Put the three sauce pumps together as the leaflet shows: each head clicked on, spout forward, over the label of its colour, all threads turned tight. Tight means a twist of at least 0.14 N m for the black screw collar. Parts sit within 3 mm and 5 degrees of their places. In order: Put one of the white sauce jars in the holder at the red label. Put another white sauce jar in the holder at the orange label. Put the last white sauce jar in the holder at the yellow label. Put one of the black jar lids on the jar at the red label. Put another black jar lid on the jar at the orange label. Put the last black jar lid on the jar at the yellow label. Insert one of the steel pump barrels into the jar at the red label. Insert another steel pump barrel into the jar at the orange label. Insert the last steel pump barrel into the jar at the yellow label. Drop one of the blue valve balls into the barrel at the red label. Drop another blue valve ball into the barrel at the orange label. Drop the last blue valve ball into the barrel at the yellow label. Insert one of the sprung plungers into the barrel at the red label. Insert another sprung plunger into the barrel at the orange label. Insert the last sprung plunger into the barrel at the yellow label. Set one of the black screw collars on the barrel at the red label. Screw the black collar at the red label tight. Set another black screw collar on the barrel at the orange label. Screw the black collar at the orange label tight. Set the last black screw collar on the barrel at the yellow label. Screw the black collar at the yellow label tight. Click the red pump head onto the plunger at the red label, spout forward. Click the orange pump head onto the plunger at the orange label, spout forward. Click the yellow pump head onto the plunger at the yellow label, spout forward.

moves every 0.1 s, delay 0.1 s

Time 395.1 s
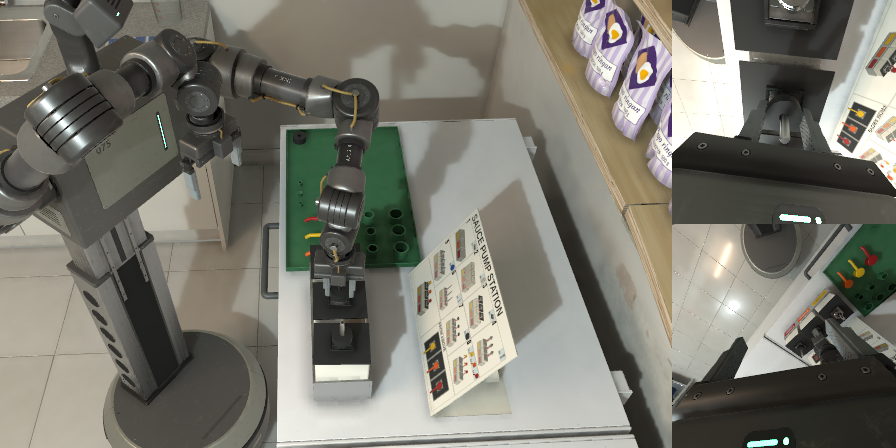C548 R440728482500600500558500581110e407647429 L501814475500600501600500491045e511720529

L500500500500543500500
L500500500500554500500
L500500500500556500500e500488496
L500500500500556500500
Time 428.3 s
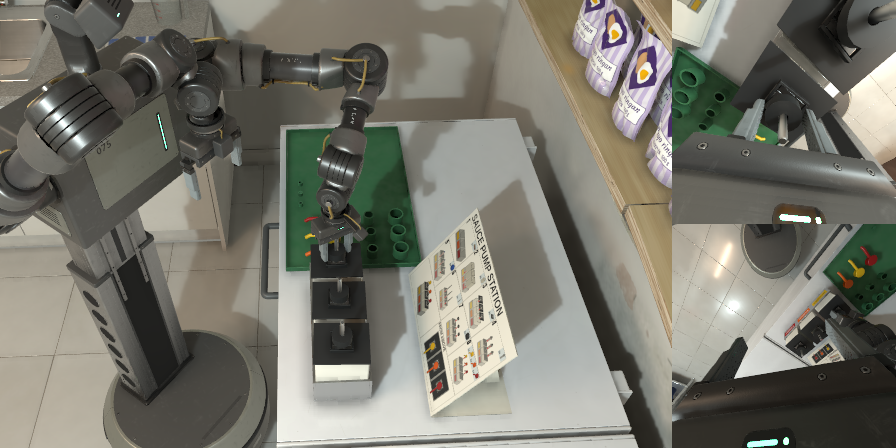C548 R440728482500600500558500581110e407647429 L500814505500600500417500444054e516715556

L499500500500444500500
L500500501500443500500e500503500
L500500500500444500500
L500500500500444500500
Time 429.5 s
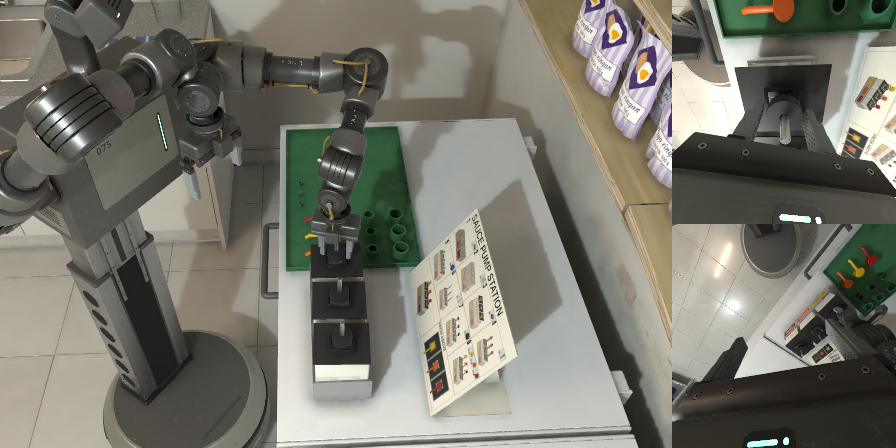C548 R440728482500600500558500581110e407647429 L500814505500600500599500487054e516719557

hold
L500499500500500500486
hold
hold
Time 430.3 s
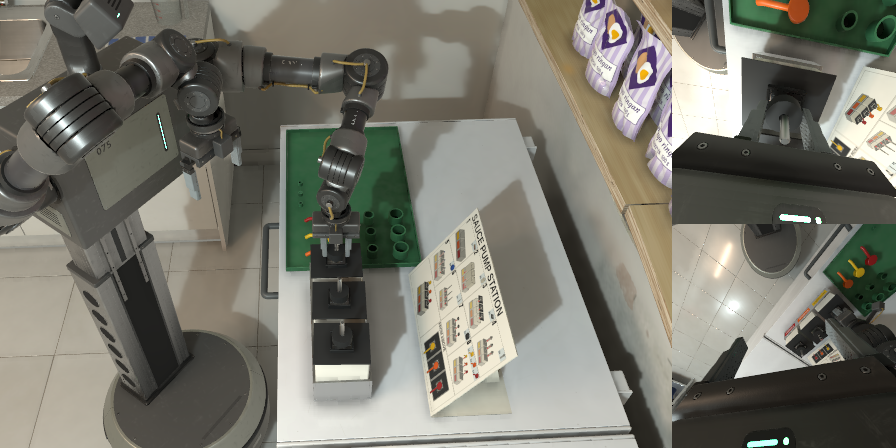C548 R440728482500600500558500581110e407647429 L500814506500600500600500497045e516720557

L500500500500554500500
L500500500500556500500e500493497
L499500500500556500500
L499500500500556500500
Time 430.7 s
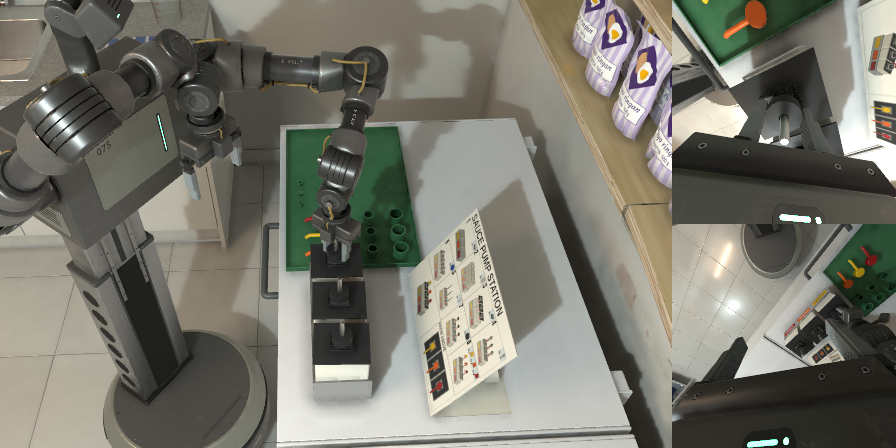C548 R440728482500600500558500581110e407647429 L500814506500600500575500434045e516717557

L500500500500557500500
Re500500500 L500500500501556500500e500493496
L500501500500557500500
L500501500500557500500
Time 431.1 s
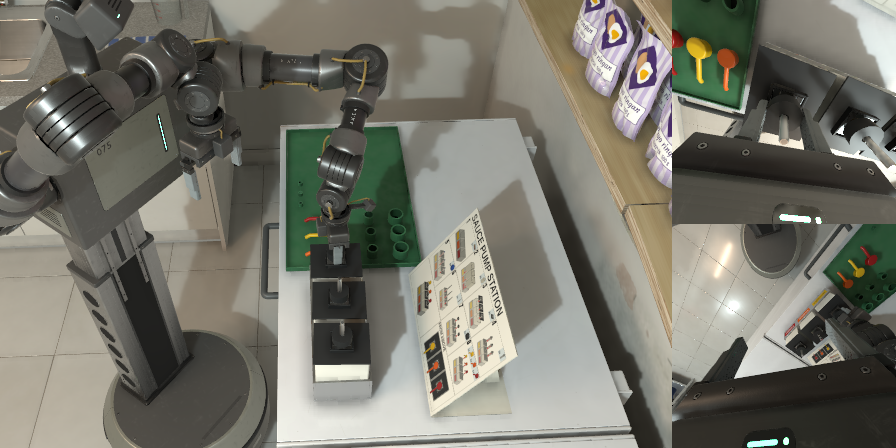C548 R440728482500600500558500581110e407647429 L500814505500600500505500400045e516715556

L500500500500557499500e500494498
L500500500500556499500
L500501500500556500500
L500501500500557500500e499493495
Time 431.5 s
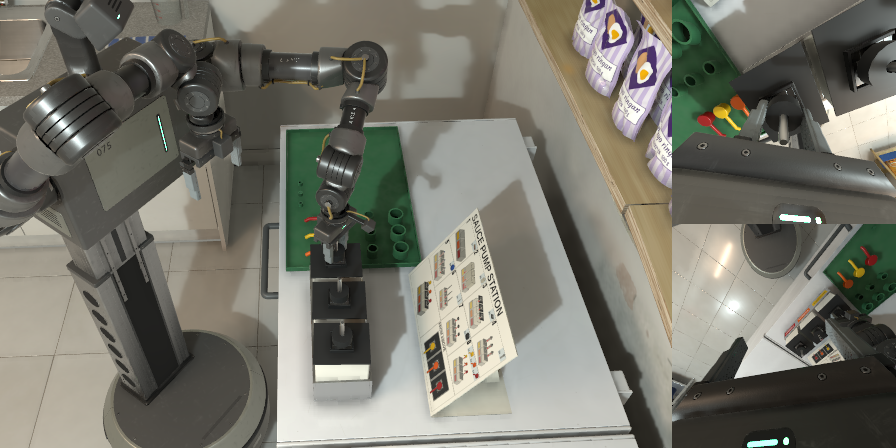C548 R440728482500600500558500581110e407648429 L499814505500600500431500428045e516713555

L500501501500557499500
L500501501500556499500
L500501500500556500500
L500501500500556500500e500503500
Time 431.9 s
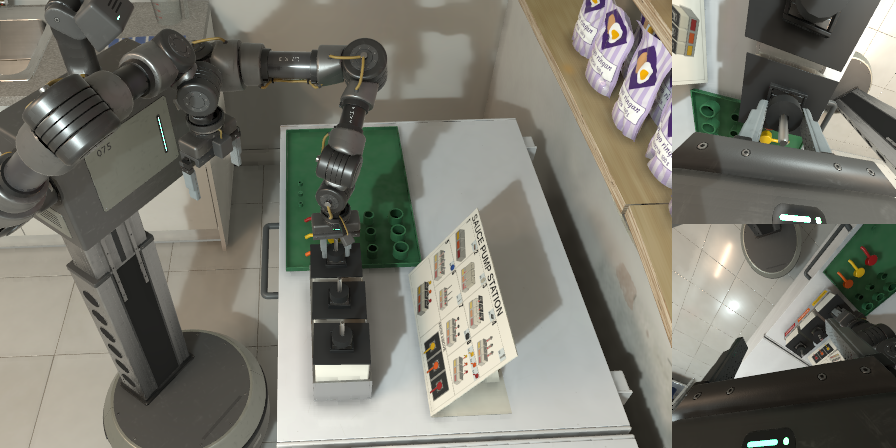C548 R440728482500600500558500581110e406648429 L499814505500600499400500500045e516710553

L500501500500557500500
L500501500500557499500
L500501500500556499500
L500501500500556500500
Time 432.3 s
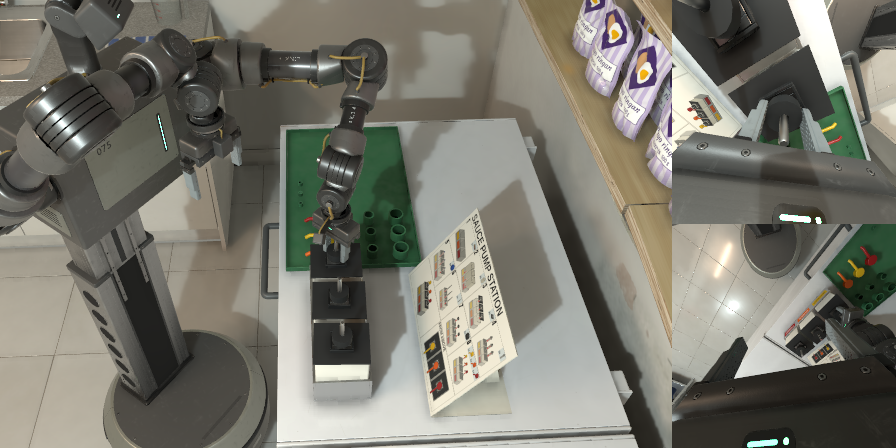C548 R440728482500600500558500581110e407647429 L499815505500600500431500572045e516710553

L501501500500557500500
L500501500500554500500
L500500500500534500500
hold
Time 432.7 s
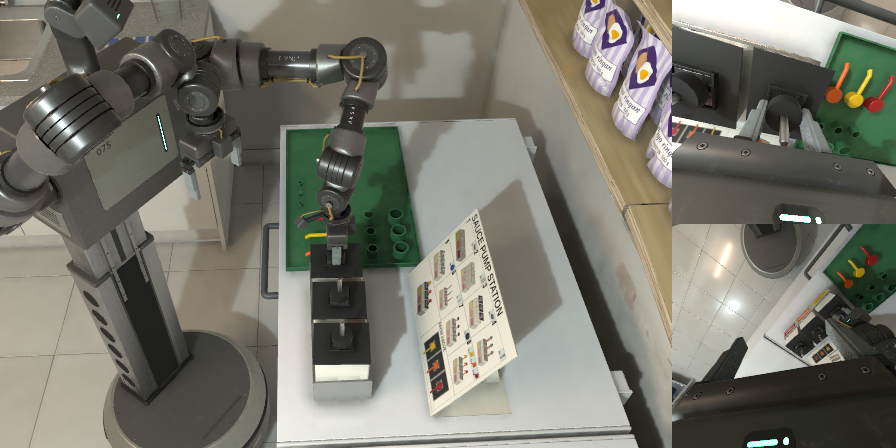C548 R440728482500600500558500581110e407647429 L499815505499600500503500600045e516709552

L500500500500502500500
hold
L500500500499500500510
L500500500499500500509
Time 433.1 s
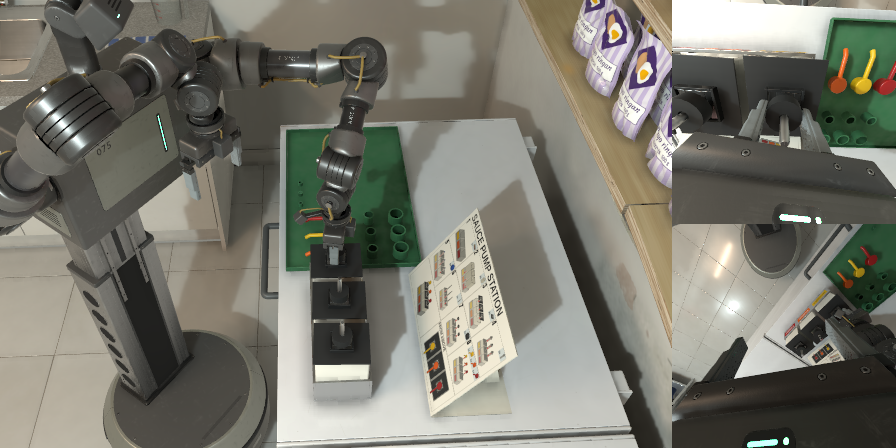C548 R440728482500600500558500581110e407647429 L499815505499600500515500599045e516708551

hold
hold
L500500500500496500500
L500500500500478500500e500499500
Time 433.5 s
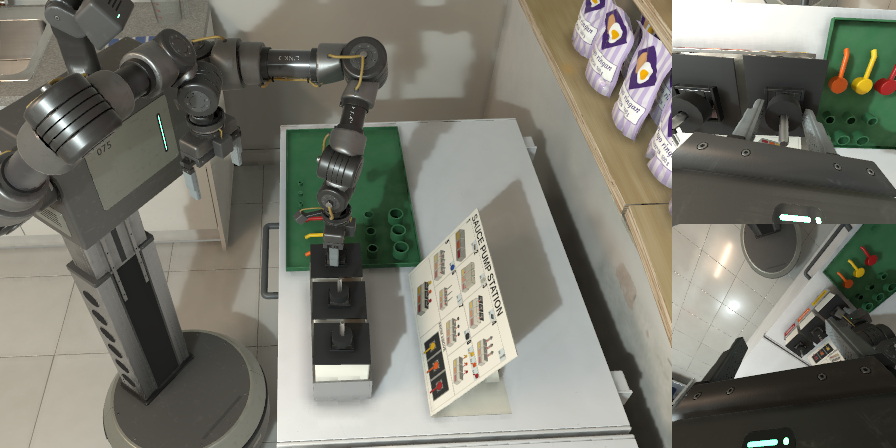C548 R440728482500600500558500581110e407647429 L500815505499600500514501599054e516708552

L500500500500457500500
L500500500500446500500
L500500500500444500500
L500500500500444500500
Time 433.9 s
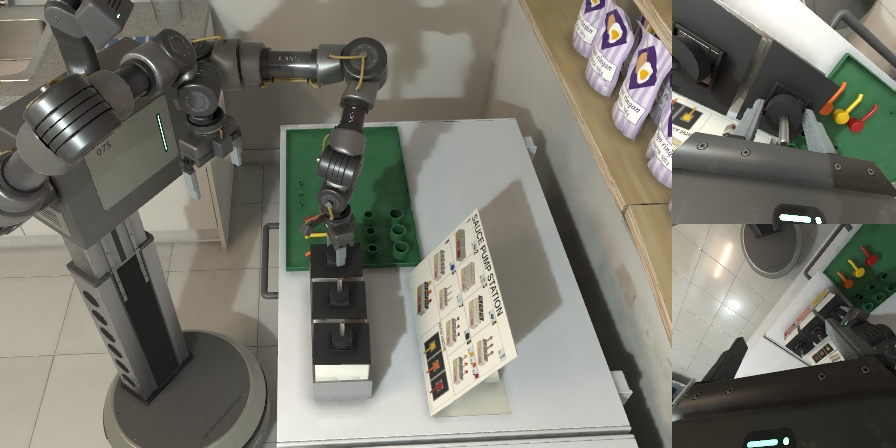C548 R440728482500600500558500581110e407647429 L500815506500600500456500590054e516709553

L500500500500444500500e500504501
L499500500500444500500
L499500500500444500500
L499500500500444500500
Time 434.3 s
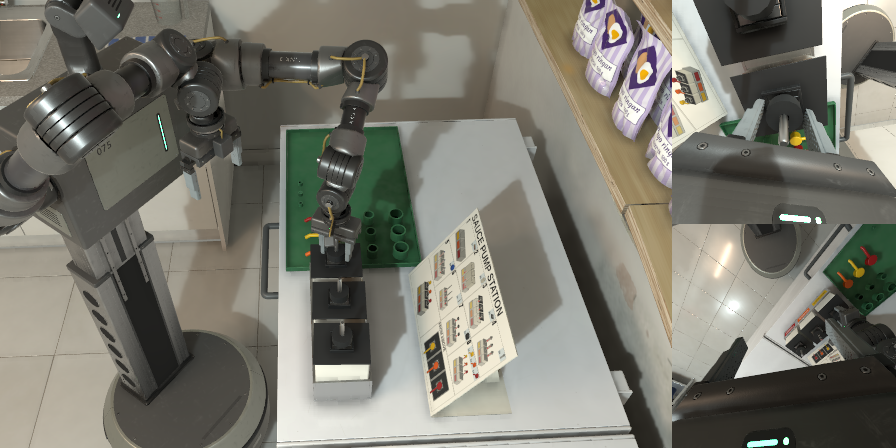C548 R440728482500600500558500581110e407647429 L499815505500600500405500530054e516712554

L501500500500444500500
L500500500500444500500e501505502
L500500500500444500500
L500499500500443500500
